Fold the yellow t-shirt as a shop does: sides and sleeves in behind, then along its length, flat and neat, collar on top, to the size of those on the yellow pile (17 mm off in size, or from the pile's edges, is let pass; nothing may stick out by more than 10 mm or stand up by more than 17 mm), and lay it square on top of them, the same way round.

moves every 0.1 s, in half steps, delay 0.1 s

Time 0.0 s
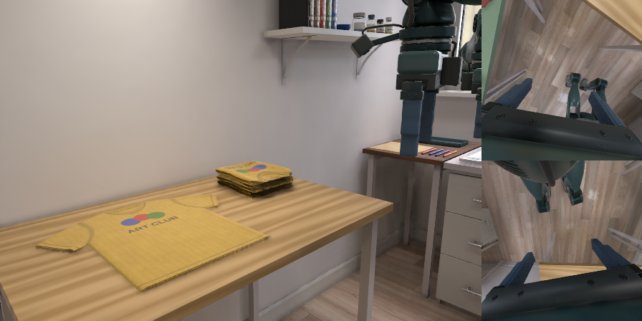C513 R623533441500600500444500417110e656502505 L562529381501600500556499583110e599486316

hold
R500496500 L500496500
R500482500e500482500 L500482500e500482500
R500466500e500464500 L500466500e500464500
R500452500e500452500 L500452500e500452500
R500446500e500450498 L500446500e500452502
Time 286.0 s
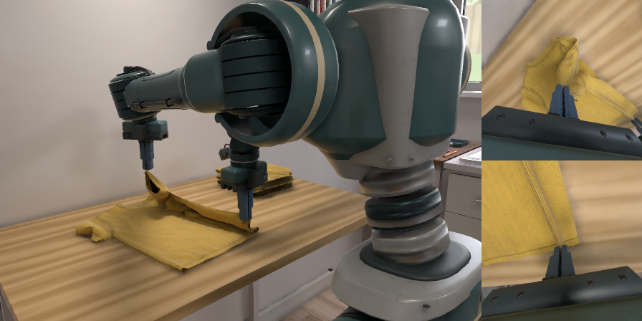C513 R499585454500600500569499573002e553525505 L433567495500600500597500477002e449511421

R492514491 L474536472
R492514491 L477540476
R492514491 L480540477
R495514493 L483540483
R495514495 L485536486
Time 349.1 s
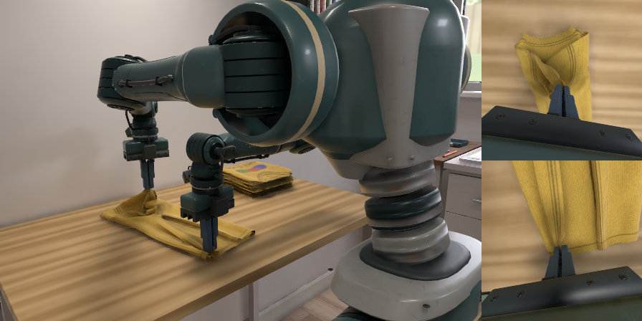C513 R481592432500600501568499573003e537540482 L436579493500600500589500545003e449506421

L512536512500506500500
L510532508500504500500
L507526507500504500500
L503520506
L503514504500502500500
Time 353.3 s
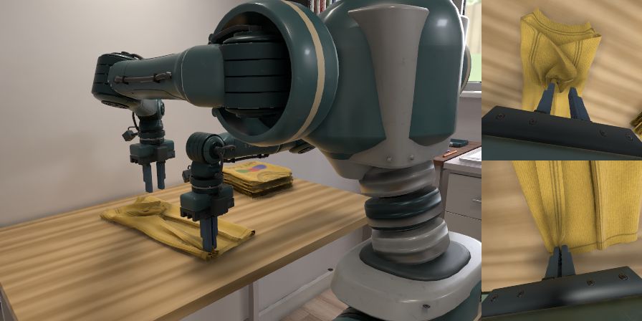C513 R481592432500600501568499573003e537540482 L441580489500600500563500577028e445503417

L500512490500466500500
L501512492500466500500
L501512492500468500500
L501512492500470500500
L501510492500474500500
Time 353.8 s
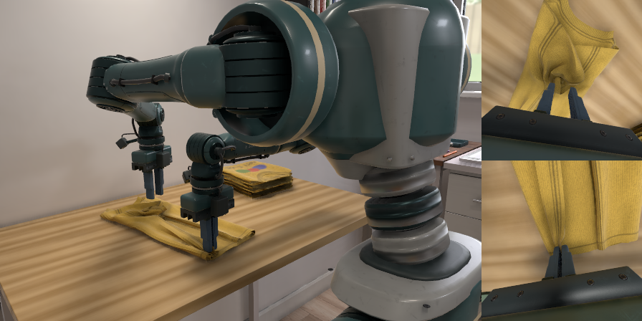C513 R481592432500600501568499573003e537540482 L441583487500600500538500593028e444504416

L501508494500480500500e497496496
L501506496500486500500e500492498
L500500498500492500500
L500498500
hold
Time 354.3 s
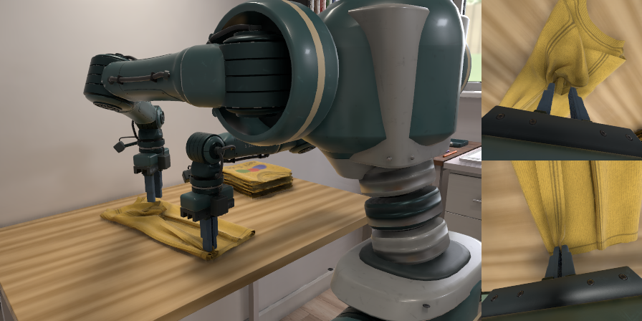C513 R481592432500600501568499573003e537540482 L441584486500600500527500596028e443504415

hold
L500504500
L498510500
L498516500
L498518500
L498518500
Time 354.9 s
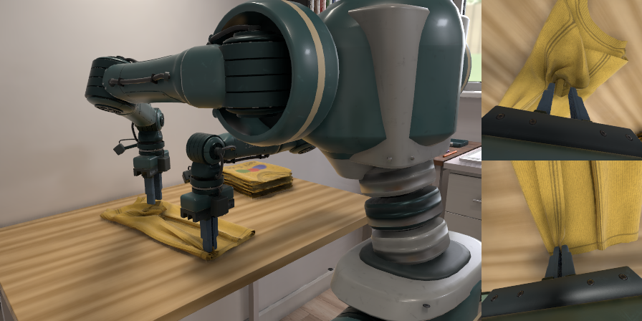C513 R481592432500600501568499573003e537540482 L441586486500600500527500596028e444505416

L498516500502500502500
L498514500
L498512500
L500508500
hold
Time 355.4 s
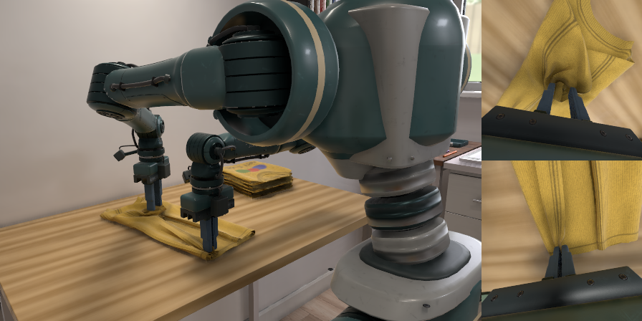C513 R481592432500600501568499573003e537540482 L440590486499600500527500596028e444507416

hold
hold
L498500500500500500496
hold
L500500500500500500496
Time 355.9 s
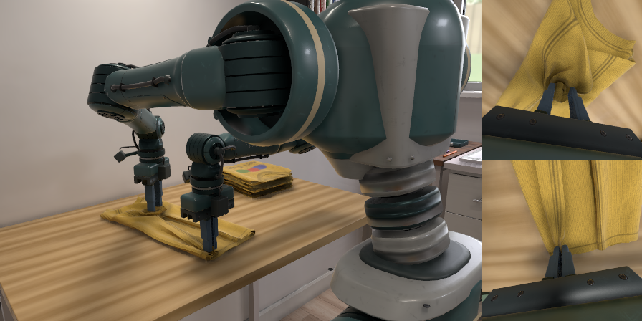C513 R481592432500600501568499573003e537540482 L440590486499600501527500596024e444507416

hold
L500500500500500500496
hold
L500500500500500500496
hold
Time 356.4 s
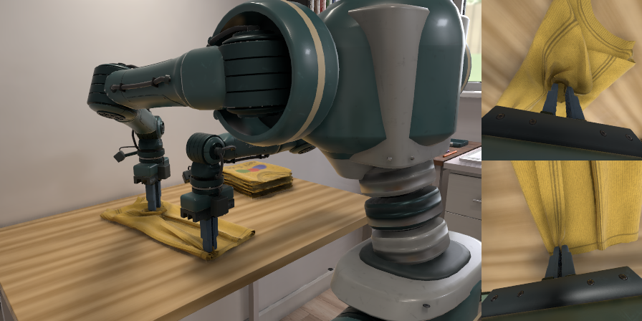C513 R481592432500600501568499573003e537540482 L440590486499600501527500596012e444507416

L500500500500500500497
hold
L500500500500500500497
hold
L500500500500500500497
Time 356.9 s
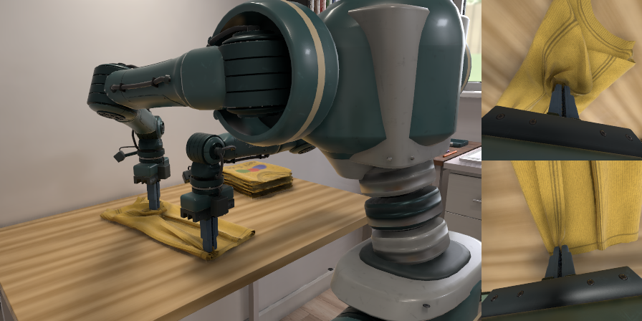C513 R481592432500600501568499573003e537540482 L440590486499600500527500596002e444507416

hold
hold
L500500500500500500506
hold
hold
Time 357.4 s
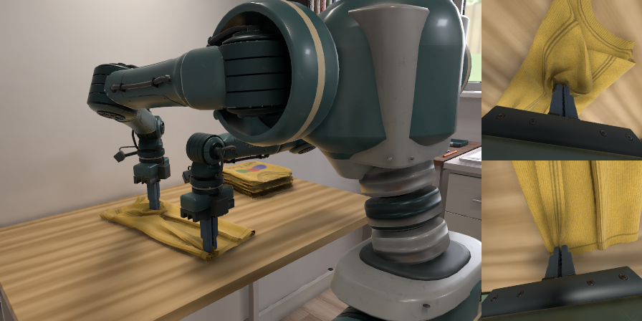C513 R481592432500600501568499573003e537540482 L440590486499600501527500596002e444507416

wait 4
L502496500500502500500
L504490501500506500500
L506482501500512498500
L508480499498514498500
L509482496498516500500
L512484498500518500500
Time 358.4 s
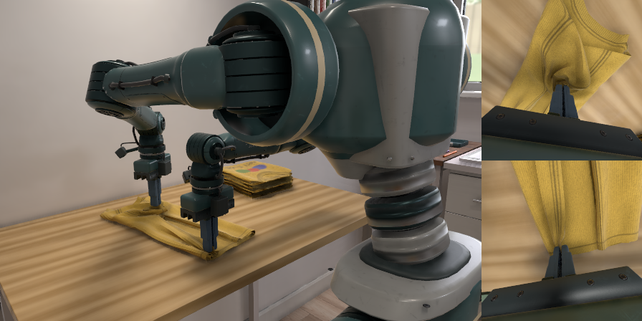C513 R481592432500600501568499573003e537540482 L442587486500600500535500594002e444505415

L514490497500520500500
L516496497500524498500
L515500495498526500500
L515500495498528500500
L515500495500528500500
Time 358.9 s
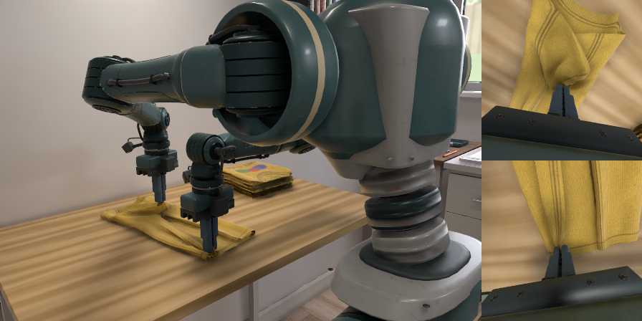C513 R481592432500600501568499573003e537540482 L445585485500600500553500585002e443504414

L517502495500526500500e497494494
L513504494500520500500e497494496
L509502496500514500500e500494502
L504500499e500498500
hold
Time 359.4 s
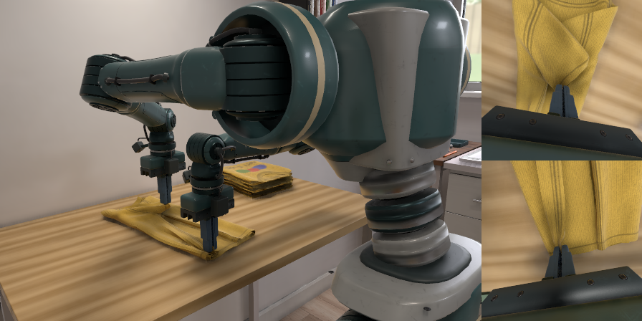C513 R481592433500600501568499573003e537539482 L449585484500600500568500573002e442503414

hold
hold
hold
hold
L497500496500506500500
L494500491500510500500
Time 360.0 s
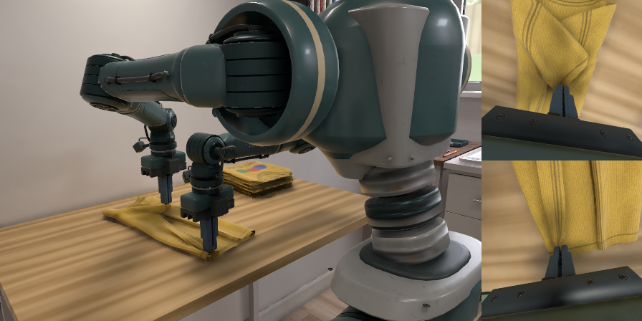C513 R481592432500600501568499573003e537540482 L449585484500600500568500573002e442503414

L494500489500512500500
L494502489500516500500
L494504491500516500500
L496506491500516500500
L499510492498516500500
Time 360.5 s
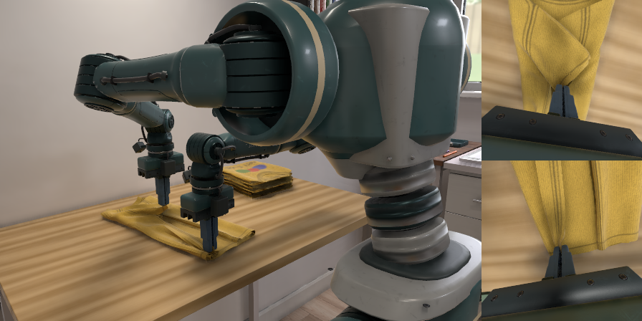C513 R481592432500600501568499573003e537540482 L447586481500600500577500564002e440504411

L499514494498514500500
L500516498500512500500
L500514498500508500500
L500508498500504500500
hold
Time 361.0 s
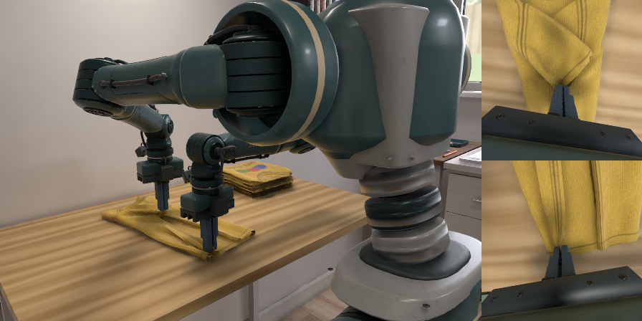C513 R481592432500600501568499573003e537540482 L447589480500600500583500555002e440506411

hold
R500500500500498500523 L500500502500500500527
hold
hold
hold
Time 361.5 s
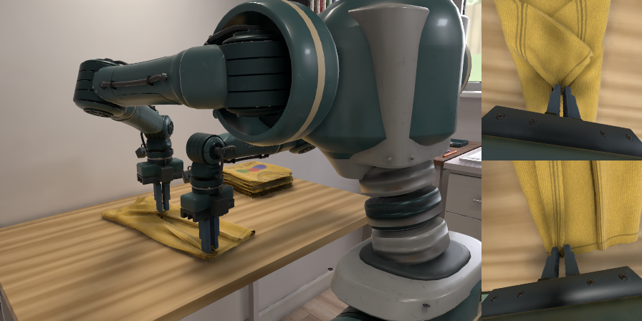C513 R481592432500600501567499574020e537539482 L447589480500600500584500555016e440506411

hold
hold
hold
R500498500 L500498500
R500496500 L500496500
R500494500 L500492500
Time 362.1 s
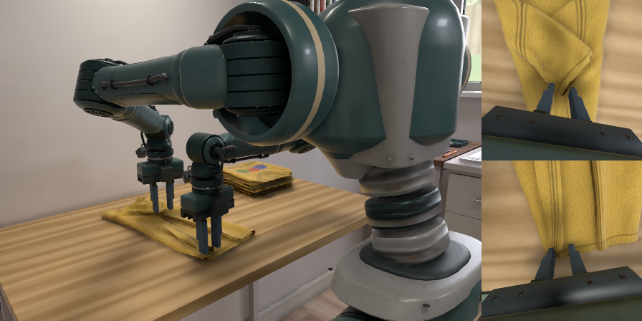C513 R481592432500600501567499574026e537539482 L447589480500600500584500555029e440505411

R500492500 L500492498
R500490500500502500500 L500490498
R500488500 L500490500500502500500
R500486500498504500500 L500486500500504500500
R502482502498506500500 L502482498500506500500
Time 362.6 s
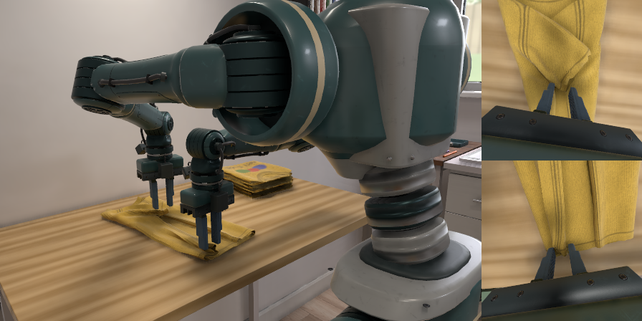C513 R481589432500600500569500573026e536538483 L447586480500600500584500554029e440504410

R503480504500506500500 L501478496500506500500
R502478502500506500500 L501476496500508500500
R505480503500512500500 L501476496500512498500e495482493
R509480506500520500500e501498504 L503476493500518498500e494480491
R516482511500528500500e512506512 L501476486500526500500
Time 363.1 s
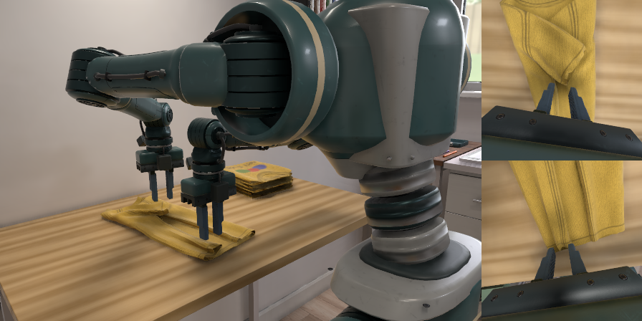C513 R482583433500600500576500565026e537537484 L448580479501600500589499545029e439500408

R524482518500534500500e520508519 L500474476500530500500
R531484525500534500500e524496530 L498474468500532500500
R534484528500532500500e523484538 L500476467500530500500
R529488525500526498500e519480535 L501482471498524500500
R522492518500520498500e515484526 L500486478498518500500
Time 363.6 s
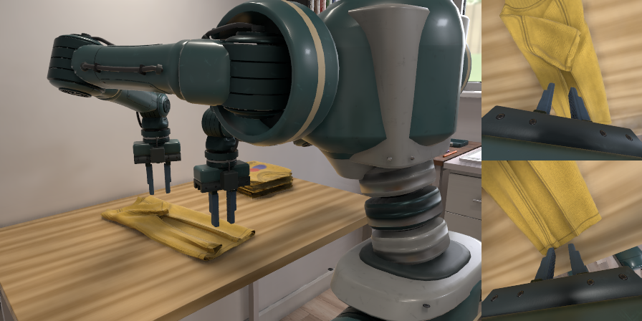C513 R489579439500600500591500542026e542536492 L448574472500600500598500521029e435496401

L500492488
R504498501500504500500
L500500500500500500500
hold
R500500502500498500503 L500500498
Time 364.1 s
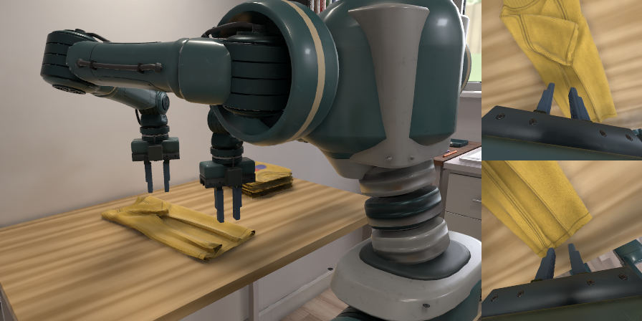C513 R491579440500600500593500537026e543535493 L448573470500600500599500516029e434495400

R503500504500494500500 L501500496500502500500
R505500505500490500500 L502500489502504500500
R509500506502482502500 L503500483502508500500
R512498510502476502500 L506500479504510501500
R515498514505470503500 L507498474504512501500
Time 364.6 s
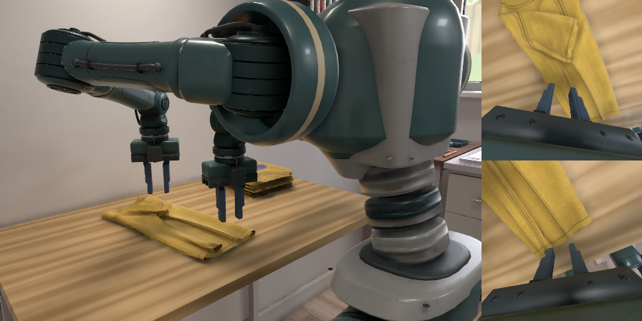C513 R492578442499600501588501548029e545534495 L448573467500600502599500511029e433495396

R515498516505468503500 L509498470504514501500
R517498515505466503500 L508500468504516501500
R517498515502466502500 L511500470504516501500
R515498514503464504500 L513500469504516501500
R514498512505464503500 L513500469504516501500
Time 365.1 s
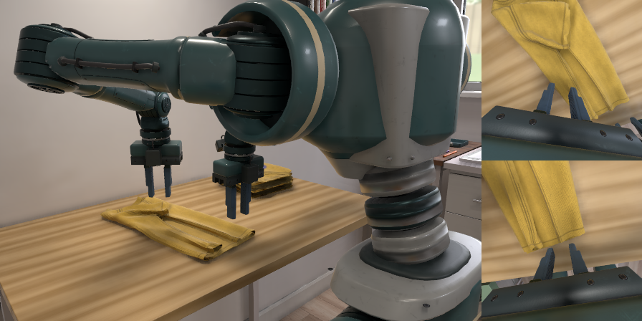C513 R496578446495600503569501572029e548531500 L451573459499600506600501498029e430494387

R512500512505466503500 L513502471504514499500
R512500512505466503500 L513500473504514499500
R512500512505466503500 L515500473504516501500e495496472
R510500510504466501500 L515500473504516501500e495494472
R508500509502464502500 L517500472504516501500e498494476
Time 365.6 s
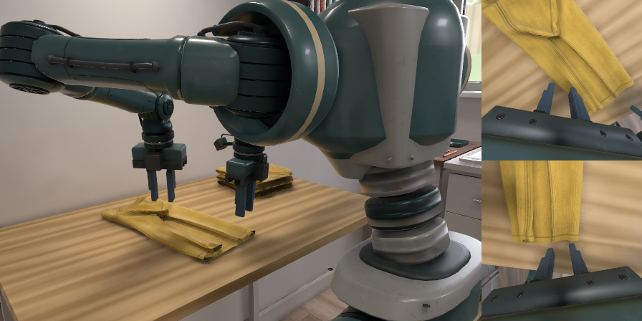C513 R499578449491599505543499590029e552527504 L455572452500599511599502484029e428493380

R508500509503464504500 L517502472504514501500
R507500507505466503500 L518502474504514501500
R505498503505466503500 L518498476504514501500
R503500504502466502500 L520500476502516500500
R503500504502468502500 L522502476502516500500
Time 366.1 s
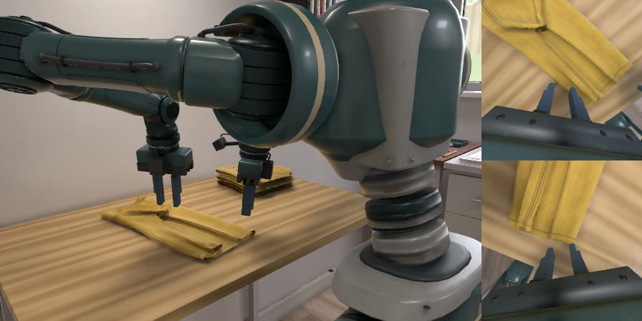C513 R501578450487599505513497599029e554525507 L460572445501599514596504471029e427493373

R501500504500468502500 L524504475500514502500
R501502504500468502500 L528504474500514502500
R501502506500470500500 L530506474500514500500
R501504504502470500500 L530508474500514500500
R500504502502468500500 L530508474500514502500
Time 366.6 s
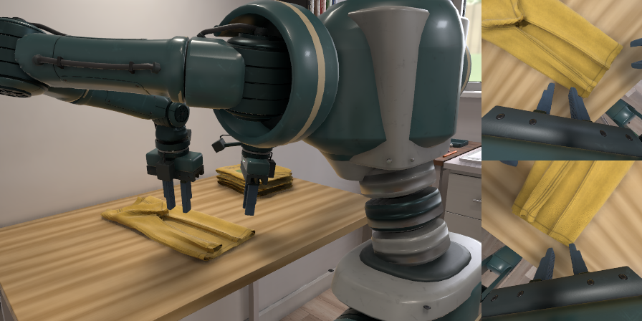C513 R501578451485599502485496599029e556523509 L467574438502599515591505459029e427494370

R501504504502468500500 L530508476500516502500
R501504504500468500500 L531510478500516500500
R499504504500468502500 L531512478500514500500e498498502
R499504504500470502500 L529512480500514502500e499500508
R499506504502470502500 L527512483500514502500
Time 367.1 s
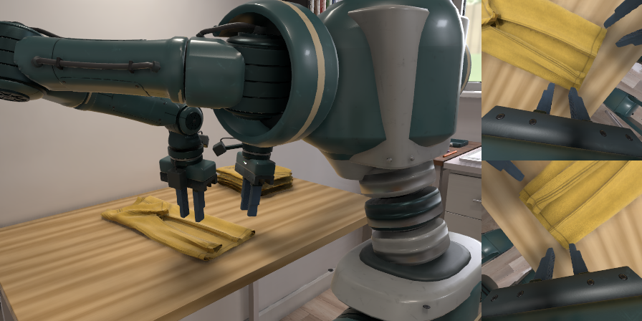C513 R501579452485599499457494590029e558521510 L475576433502599515585506447029e427495371

R500508502502468500500 L525514483500514500500
R498506502500468500500 L522514486500514500500
R498506502500468500500 L518514488500516502500
R500508502500470500500 L515514493500514502500
R500510502500478500500 L513516495500508500500
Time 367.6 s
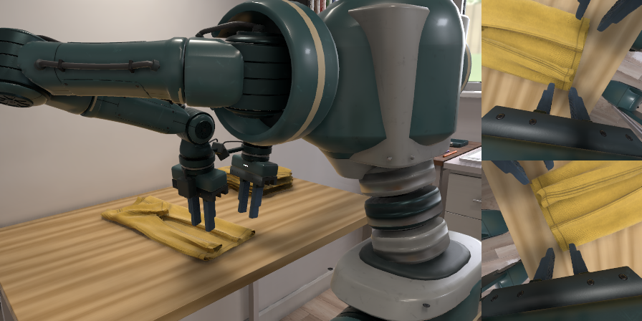C513 R501581453486599495433494574029e559519511 L480580429503599515577507436029e427498373

R500512500500486500500 L509520496500504500500
R500516500500490500500 L508524497
R500520500500490502500 L506528499
R500520500500492502500 L506528501
R500518500500494500500 L506524501
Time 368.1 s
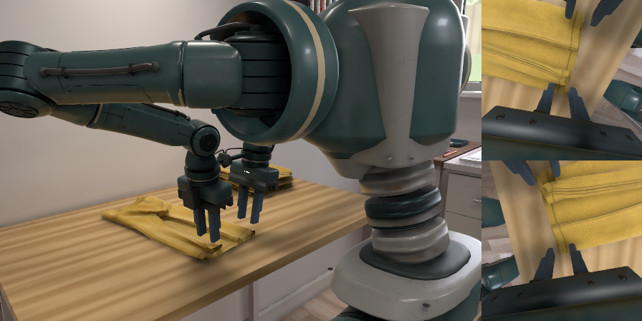C513 R501585453486599494426493567029e560521511 L482586429504599515576507435029e427502376

R498514500500496500500 L502518502
R498510500500496500500 L500514500
R500506500 L500508500
hold
hold
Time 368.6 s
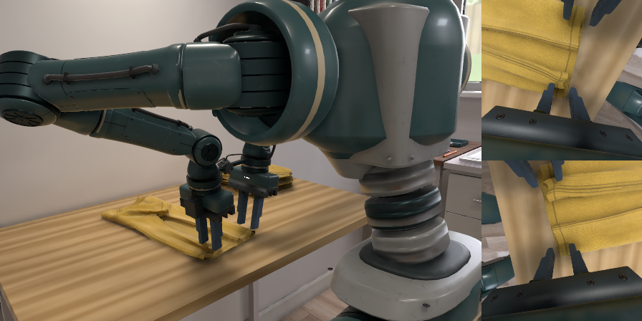C513 R501588453486599494424493565029e560522510 L483589429504599515576507435029e427504377

hold
R500502500 L500502500500500500503
R498506500 L500506500
R498510500 L500510498
R498510500 L500512498
R498510502 L498514498
R498512502 L498514498
